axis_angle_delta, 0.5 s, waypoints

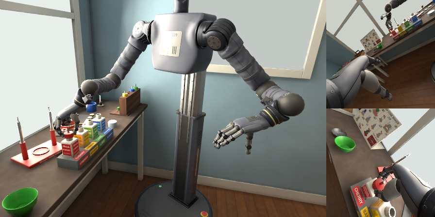R 557 -200 937, 2 2 -100, 90 -44 0, 30, tips 15 24 124, 24 69 125, 6 69 125, -10 43 56, -22 42 51. L 290 431 1015, 18 -19 -96, -65 72 -26, 96, tips 15 12 123, 21 -106 124, 4 -106 125, -13 -107 122, -28 -104 102. Base. Camera 920 651 1362, -72 -61 -33, -66 75 4

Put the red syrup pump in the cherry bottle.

right position: 0.1 -0.2 -0.2; rotation: -0.01 0.00 -1.00 66.1; gripper: 1.5; thumb: 0.3 2.3 -0.7; index: -0.2 -1.1 -0.3; middle: 0.0 -1.0 -0.4; ring: 0.0 -0.1 0.0; little: 0.1 -0.1 0.0
left position: 0.1 0.0 0.0; rotation: -0.50 0.86 0.08 0.1
base: 0.0 0.0 0.0
